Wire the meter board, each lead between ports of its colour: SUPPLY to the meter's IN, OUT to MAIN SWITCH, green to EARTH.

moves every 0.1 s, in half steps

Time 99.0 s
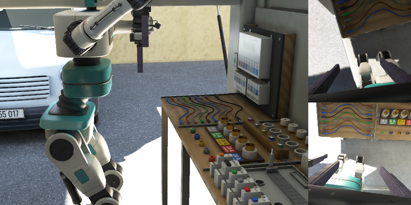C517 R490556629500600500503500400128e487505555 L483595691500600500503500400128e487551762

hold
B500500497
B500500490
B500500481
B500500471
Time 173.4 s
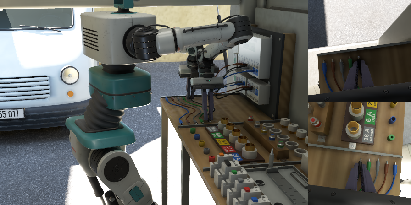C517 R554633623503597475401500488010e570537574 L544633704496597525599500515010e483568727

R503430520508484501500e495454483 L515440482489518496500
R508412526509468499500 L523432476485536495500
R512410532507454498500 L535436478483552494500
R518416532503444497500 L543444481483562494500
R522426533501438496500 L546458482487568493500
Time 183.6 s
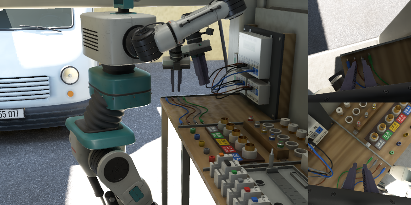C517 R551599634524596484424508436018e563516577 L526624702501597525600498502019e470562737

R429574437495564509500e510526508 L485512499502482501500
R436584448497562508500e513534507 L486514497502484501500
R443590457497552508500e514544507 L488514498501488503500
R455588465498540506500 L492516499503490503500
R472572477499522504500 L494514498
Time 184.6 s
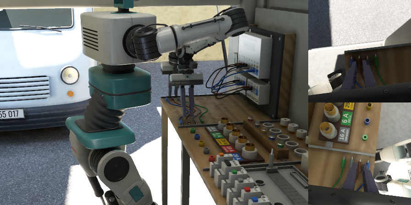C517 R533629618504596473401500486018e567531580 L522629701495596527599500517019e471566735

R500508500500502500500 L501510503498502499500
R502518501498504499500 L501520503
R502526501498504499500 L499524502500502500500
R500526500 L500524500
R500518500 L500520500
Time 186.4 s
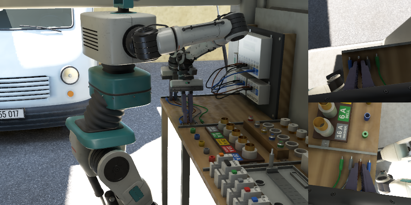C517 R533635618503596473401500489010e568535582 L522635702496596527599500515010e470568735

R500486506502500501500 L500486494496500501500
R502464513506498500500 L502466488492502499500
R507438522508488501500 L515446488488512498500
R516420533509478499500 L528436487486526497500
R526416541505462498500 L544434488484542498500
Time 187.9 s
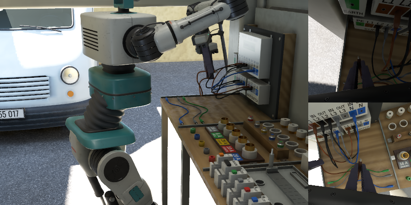C517 R562588653528595512482517403010e564516574 L570608699519598503536496407010e488554727

R571460563513448494500e507510481 L604502501514552486500e547486457
R573472551510458495500e509516486 L591504500509534486500
R572484536508468496500 L572508500503518491500
R560492521505480498500 L551510501
R546498508501490498500 L530510500
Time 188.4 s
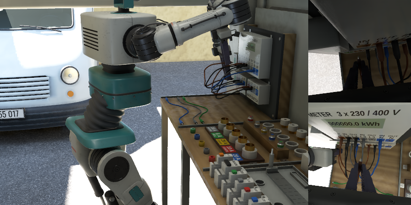C517 R579582663524594526512524404010e567520570 L589610700526596503514499401010e499552716

R527498503 L515506499
L504502501501500498500
hold
hold
hold
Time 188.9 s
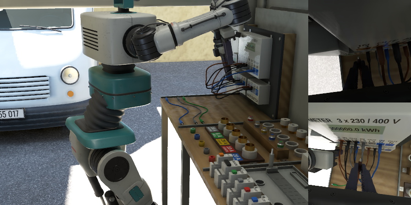C517 R583582663524593526514523404010e567521571 L591610700528596503514500401010e500552714

L504502499
L510502497
L513500498
L516500502
L518500502
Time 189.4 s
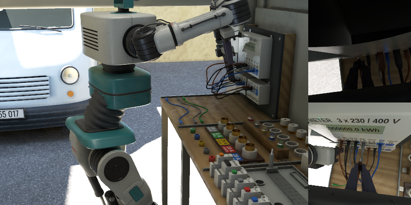C517 R582582663524593526514523404010e567521571 L594611700527596503514500401011e502552711

L518500502
L523500502
L527500503
L528500504
L528500504
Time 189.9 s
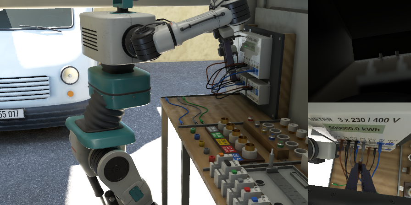C517 R582582663525593526514523404010e567521571 L596611700524597503514499401011e506551706

R504504501 L520500503
L508500501
L500500500
L496500499
hold
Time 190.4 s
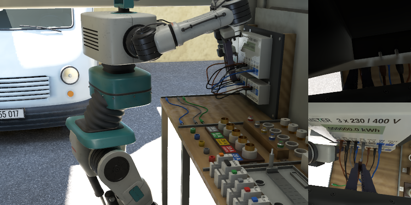C517 R583582663524593526514523404010e567521571 L596611700527596504514500401011e503552710

L497500497
hold
hold
L499500497499500502510
L499500497499500502508
hold
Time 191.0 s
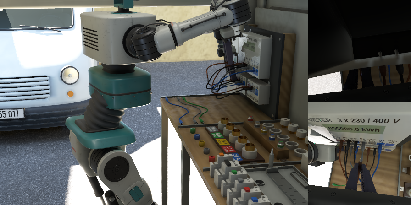C517 R582582664524593526514523404010e567521571 L596611700527596504514500401014e504552709

hold
L499500502
hold
hold
hold
R501500504502500501500 L494478498
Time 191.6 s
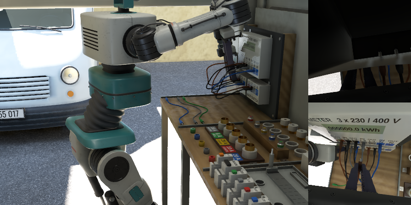C517 R582582663524593526514523404010e567521571 L596611700527596503514499401018e504552709

R500500511 L485460499499498502500
R501500528504500501500 L470466506499496504500
R500500547508500501500 L452486515497494503500
R501500568511500500500 L427504532494482504500e444508567
R505498587513500500500 L407516546490472503500e425512582
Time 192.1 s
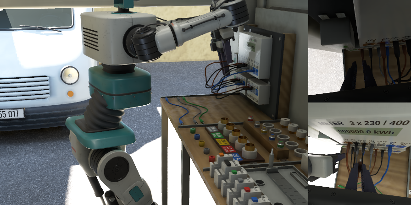C517 R583582674523592531513529405010e566523578 L585605703525597503521498402018e496551719

R509500590513500500500 L397526551489464502500e410524581
R512506585515500501500 L394536547487460500500e404528572
R518510568513500500500 L402536537487460500500e403530559
R521514550508500501500 L412534526487462500500e413526543
R524518530504500499500 L430530518492468499500e430516530
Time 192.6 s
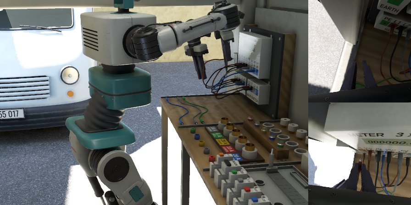C517 R586584693522589540513538408010e562528593 L560612714525597502551488415018e470558738

R523522512 L447524511494476498500
R522520504 L458520504494482498500
R519516500 L466516501496484501500
R511510500 L481510500497490501500
hold
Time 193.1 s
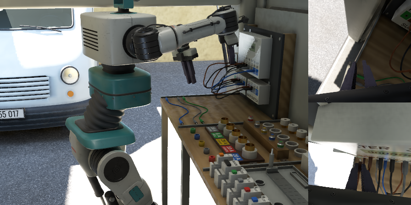C517 R591589696522589541513539409010e562532595 L547618716527596502568483428018e459560741

R500500500
hold
hold
R504500501
R508500501
R513502500
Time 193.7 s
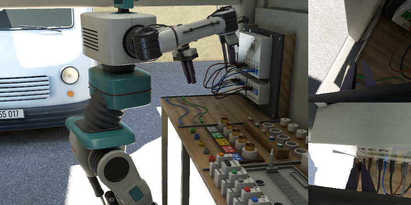C517 R592589696522589541513539409010e562532595 L547618716526596502568483428018e459560741

R515502501
R516500502
R518500502
R527500503
R528498504
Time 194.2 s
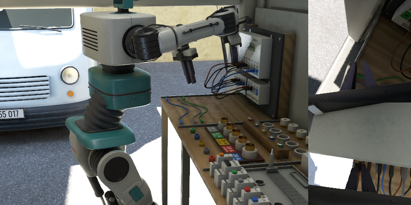C517 R595589696521589540513538409010e561533597 L547618716527596502568483428018e459560741

R532500505
R530500504
R520500503
R510500501
R502498501
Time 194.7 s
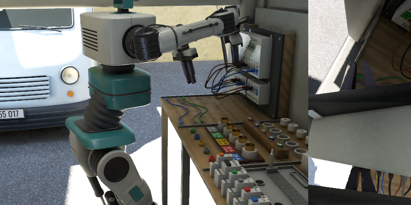C517 R596589696521589540513538408010e561533597 L547618716526596502567483428018e459560741

R496498501
hold
R496498501
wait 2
R497498501500500500510
R500498500500500500508
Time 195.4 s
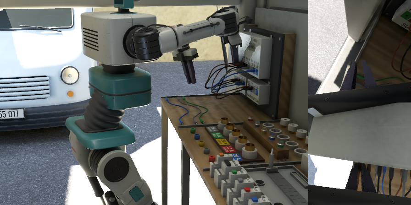C517 R596589696522589541513539409010e562533596 L547618716526596502568483428018e459560741

hold
hold
hold
hold
hold
hold
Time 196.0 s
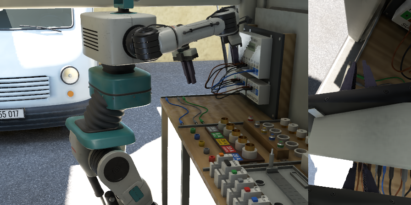C517 R596589696522589541513539409018e562533596 L547618716526596502568483428018e459560741

R496482494 L494502494502486501500
R490466486 L488504487506470502500
R477464464497504501500 L483506481507460505500
R463476438496510501500 L480508478509452505500
R448486412489524500500 L480508478509452505500
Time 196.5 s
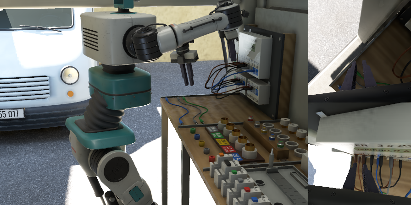C517 R591582689524589538510537408018e564527588 L543619712521597514586488450018e464561739

R437496395485540501500e500446445 L481508481506456506500
R433508389482550502500 L484508484504462506500
R432520387482554504500 L486508485504466506500
R434528387483558507500 L488508485504470506500e529502485
R434534392482560509500 L489508488502472505500e524500487
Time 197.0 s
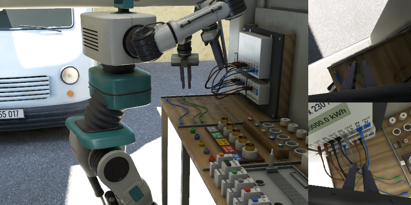C517 R573585659534593512466524409018e563516577 L539622707509597524598495483018e473563735

R436542399483562511500 L491508490501476504500
R438552404485566512500 L493510491501480503500
R441562409487566512500 L495510490501482503500
R445572417487564512500 L494510494501484503500e510496495
R451584430492566512500 L494512494501484503500e510490497
